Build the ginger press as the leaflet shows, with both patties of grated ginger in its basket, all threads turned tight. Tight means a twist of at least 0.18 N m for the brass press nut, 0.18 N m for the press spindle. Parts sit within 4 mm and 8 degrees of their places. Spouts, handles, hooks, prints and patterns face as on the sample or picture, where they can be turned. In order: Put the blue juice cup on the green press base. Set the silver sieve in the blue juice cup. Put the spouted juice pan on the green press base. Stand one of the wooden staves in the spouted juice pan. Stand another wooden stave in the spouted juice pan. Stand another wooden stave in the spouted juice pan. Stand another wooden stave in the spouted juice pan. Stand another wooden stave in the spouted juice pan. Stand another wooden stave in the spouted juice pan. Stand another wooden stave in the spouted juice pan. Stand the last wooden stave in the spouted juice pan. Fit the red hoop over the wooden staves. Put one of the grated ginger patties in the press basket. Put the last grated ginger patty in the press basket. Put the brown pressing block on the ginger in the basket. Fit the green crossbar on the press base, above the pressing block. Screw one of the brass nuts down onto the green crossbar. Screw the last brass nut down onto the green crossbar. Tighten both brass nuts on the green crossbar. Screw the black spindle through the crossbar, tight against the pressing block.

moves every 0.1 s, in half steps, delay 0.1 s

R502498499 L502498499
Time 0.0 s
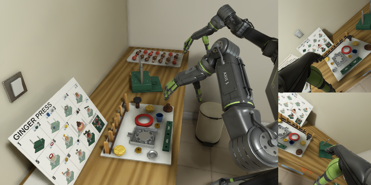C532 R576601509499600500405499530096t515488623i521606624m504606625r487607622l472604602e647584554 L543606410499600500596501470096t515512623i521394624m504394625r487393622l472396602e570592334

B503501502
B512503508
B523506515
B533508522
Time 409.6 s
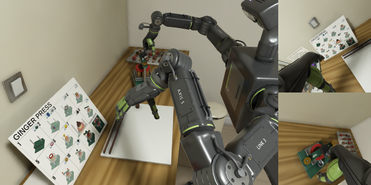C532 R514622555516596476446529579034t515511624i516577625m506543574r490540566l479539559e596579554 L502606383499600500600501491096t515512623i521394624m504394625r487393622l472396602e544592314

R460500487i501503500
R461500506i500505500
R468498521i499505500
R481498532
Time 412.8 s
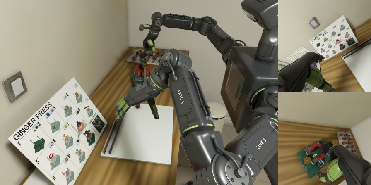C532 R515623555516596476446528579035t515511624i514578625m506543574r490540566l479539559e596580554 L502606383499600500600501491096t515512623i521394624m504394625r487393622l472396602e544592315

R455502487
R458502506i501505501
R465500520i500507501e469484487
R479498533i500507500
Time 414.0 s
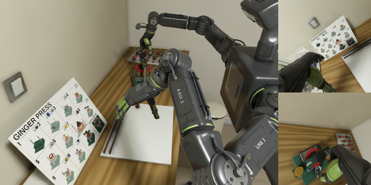C532 R511624566516596476445529579038t515511624i514585625m506543574r490540566l479539559e594580553 L502606383499600500600501491096t515512623i521394624m504394625r487393622l472396602e544592315

Ri501495500
R504496494
R518496486i502495500
R530494476
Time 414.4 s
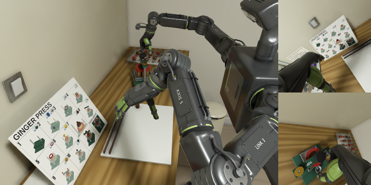C532 R512624565516596476446529579038t515511624i513585625m506543574r490540566l479539559e595580554 L501606383499600500600501491096t515512623i521394624m504394625r487393622l472396602e544592315

R529494460i502493500
R516496452
R496498453i502496500
R478498457i502499500
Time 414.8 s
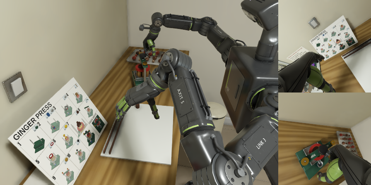C532 R516624557516596476446529579035t515511624i514578625m506543574r490540566l479539559e598581555 L502606383499600500600501491096t515512623i521394624m504394625r487393622l472396602e544592314

R465498471e472478489
R460500487i501503500
R462498506i501505500
R468498521i500505500
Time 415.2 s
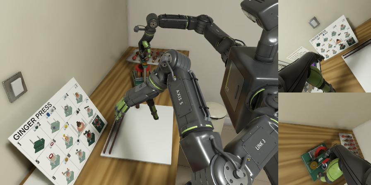C532 R507624554516596476445529579035t515511624i516579625m506543574r490540566l479539559e590577552 L501606383499600500600501492096t515512623i521394624m504394625r487393622l472396602e544592315

R481498532i500505500
R492498538i499504500
R509500540i498505500
R524500539
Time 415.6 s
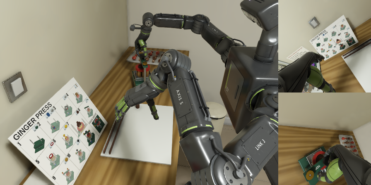C532 R503624561516596476445529578037t515511624i517584625m506543574r490540566l479539559e587577551 L501606383499600500600501492096t515512623i521394624m504394625r487393622l472396602e544592314

R539500527
R547498512i498498500
R546496493i498496500
R539498476i499495500
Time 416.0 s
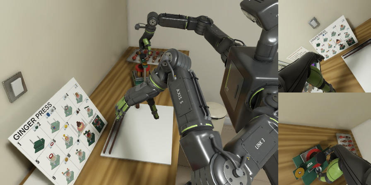C532 R512625565516596476445529579039t515511624i514587625m506543574r490540566l479539559e595580554 L502606384499600500600501491096t515512623i521394624m504394625r487393622l472396602e544592315

R526498462i500494501
R513498455
R495498455i502495501
R478498457e478482493
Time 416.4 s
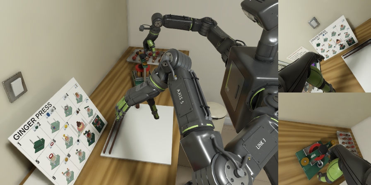C532 R516625557516596476446529579036t515511624i513580626m506543574r490540566l479539559e598582555 L502606383499600500600501491096t515512623i521394624m504394625r487393622l472396602e544592315

R464498469i503499500
R457498486i502502500
R458500506i501504499
R468500521
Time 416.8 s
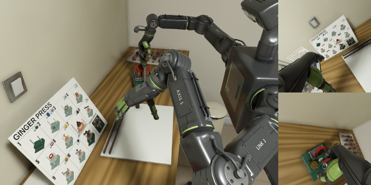C532 R507625554516596476445529579035t515511624i516579626m506543574r490540566l479539559e590578552 L501606383499600500600501492096t515512623i521394624m504394625r487393622l472396602e544592315

R481498532i500504500
R493498539i499504500
R509498540
R526500538i498503500
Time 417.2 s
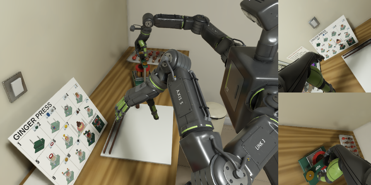C532 R503625561516596476445529578038t515511624i517584625m506543574r490540566l479539559e587578551 L501606383499600500600501492096t515512623i521394624m504394625r487393622l472396602e544592314

R539500527i497500500
R547498512i498497500
R546498493i498495500
R539496476i500494500
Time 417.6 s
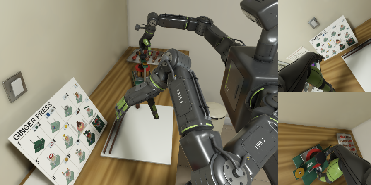C532 R512625565516596476445529579039t515511624i514586625m506543574r490540566l479539559e595581554 L502606384499600500600501491096t515512623i521394624m504394625r487393622l472396602e544592315

R526496462
R513498455i501496500e507496501
R495498455i501498500
R481498458i502499500
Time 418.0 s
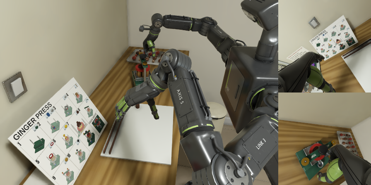C532 R516625557516596476446529579036t515511624i513580625m506543574r490540566l479539559e598581555 L502606383499600500600501491096t515512623i521394624m504394625r487393622l472396602e544592315

R467500470i502501501
R456500484i502502501
R453500495502500504500i502505501
R456502502503500505500i501505500
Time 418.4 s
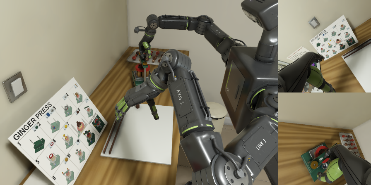C532 R506626553515596477445528579036t515511624i516581626m506543574r490540566l479539559e590578552 L501606383499600500600501492096t515512623i521394624m504394625r487393622l472396602e544592315

R468500521503500510500i500502500
R484498539505500515500
R505502549511500521500
R519504546513502525500i499499500
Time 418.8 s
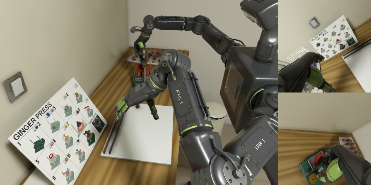C532 R501627560505598481443519580037t515511624i516583626m506543574r490540566l479539559e591580553 L501606383499600500600501491096t515512623i521394624m504394625r487393622l472396602e544592315

R526506534514504531500
R527506518514504531500
R518502504510502520500
hold
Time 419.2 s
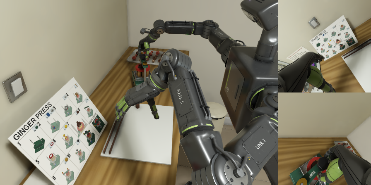C532 R506628566485598490443500582037t515511624i515582626m506543574r490540566l479539559e604587556 L502606383499600500600501491096t515512623i521394624m504394625r487393622l472396602e544592315

hold
hold
R502500499499490503500
R503500501496474504500
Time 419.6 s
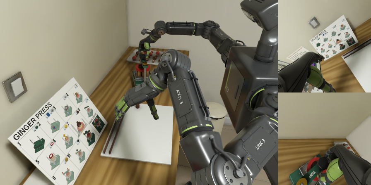C532 R505628566485598490440499580037t515511624i515582626m506543574r490540566l479539559e605587556 L501606383499600500600501492096t515512623i521394624m504394625r487393622l472396602e544592315

R504500503490454507500
R502502504488436511500
R500502504488430511500
R500498504487434509500
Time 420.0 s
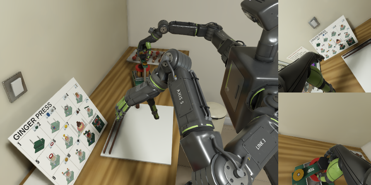C532 R505629567487596475412500548037t515511624i515582626m506543574r490540566l479539559e609590557 L502606383499600500600501491096t515512623i521394624m504394625r487393622l472396602e544592315

R498496501490448507500
R499494498494464505500
R503496496496482502500e485486497
R503496496498494501500
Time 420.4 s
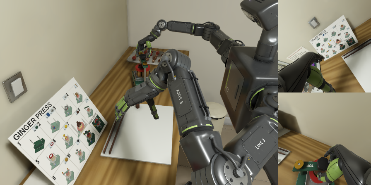C532 R505629567492594466402500521037t515511624i515582626m506543574r490540566l479539559e605588556 L501606383499600500600501491096t515512623i521394624m504394625r487393622l472396602e544592314

hold
hold
Rt500505501i500496500
R504498498
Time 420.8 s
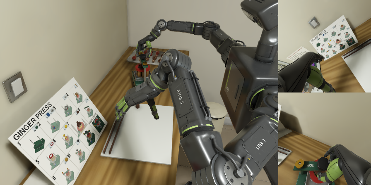C532 R505629567492594466402499521036t515512624i515581626m506543574r490540566l479539559e605588556 L501606383499600500600501491096t515512623i521394624m504394625r487393622l472396602e544592315

Ri500495499
Rt500504500i500494500
Rt500504500i500494500
R505498497i500495500
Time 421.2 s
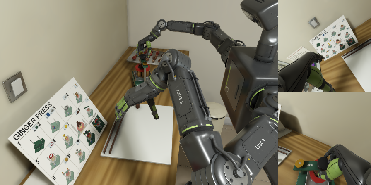C532 R505629567492594466402499521027t515518625i515576626m506543574r490540566l479539559e605588556 L501606383499600500600501491096t515512623i521394624m504394625r487393622l472396602e544592315

R505498497t500504500i500500499
Rt500505500
R505498497499508498500t500501500i500498500
R505496497499518498500t501511498i502485498m500500498r500500499l500500499
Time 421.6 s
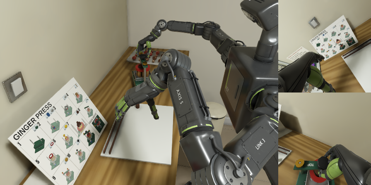C532 R506629567492594466403500523025t515521625i515577625m506543574r490540566l479539559e606588557 L501606383499600500600501491096t515512623i521394624m504394625r487393622l472396602e544592315

R503496496502528499500t502521494i503473494m500500497r500500497l500500497
R504498496502536499500t503530490i505465489m500500497l501500497
R506496495500538500500i504467489m500500497r500500497
R506496495500538500500t503530490i504466489m500500497r500500497l501501498
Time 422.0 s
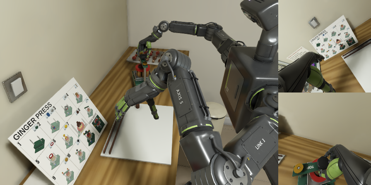C532 R506629567484594469411500546022t514523624i517575626m506544571r490540563l479539557e610591557 L501606383499600500600501491096t515512623i521394624m504394625r487393622l472396602e544592315

R504496496500532500500i502467489m500500497l500500498
R504496496500524500500m500500497r500500497l500500498
R503496496500512500500m500500497r500500497l500500498
hold
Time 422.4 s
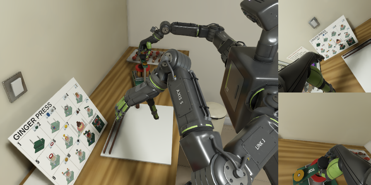C532 R505629566478594473421500561022t515522624i514575625m506544567r490540560l479539554e612592557 L501606383499600500600501491096t515512623i521394624m504394625r487393622l472396602e544592314

R504496498m500500497r500501497l500501498
hold
R504496498500502500500
R504496498502508499500m500501498r499501499l500501499
R505494497502518499500
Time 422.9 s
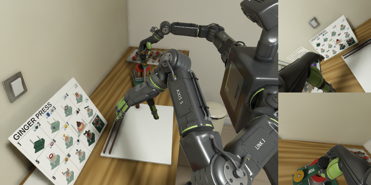C532 R505629567478594474423499564022t515522624i514575625m507544564r490541557l479541552e612592557 L501606383499600500600501491096t515512623i521394624m504394625r487393622l472396602e544592315

R505494497500528500500
R505494497500532500500r500502499l500501499
R504494496500530500500
R503494496500522500500
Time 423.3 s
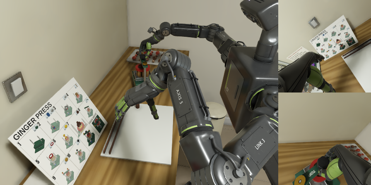C532 R506629566472594479438499579023t516522624i514575625m506545563r490543556l478542551e612592557 L501606383499600500600501491096t515512623i521394624m504394625r487393622l472396602e544592315

R504494498500512500500
hold
hold
R504494498500508500500
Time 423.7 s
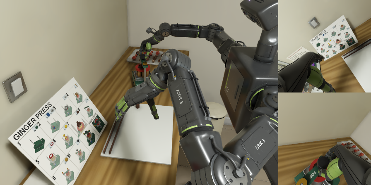C532 R505629566471594481443499582023t516522624i514575625m507545563r490543556l478542551e611591557 L501606383499600500600501491096t515512623i521394624m504394625r487393622l472396602e544592315

R503494496500518500500
R504494496500528500500
R504494496500534500500
R503494496500530500500
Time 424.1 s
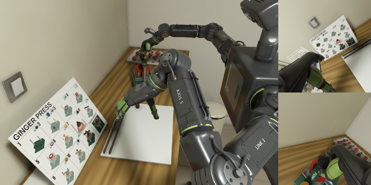C532 R505629566468594486459499591023t516522624i514575625m507545563r490543556l478542551e609590557 L501606383499600500600501491096t515512623i521394624m504394625r487393622l472396602e544592315

R503494496500522500500t501530490i506467489
R503494496500512500500
hold
hold
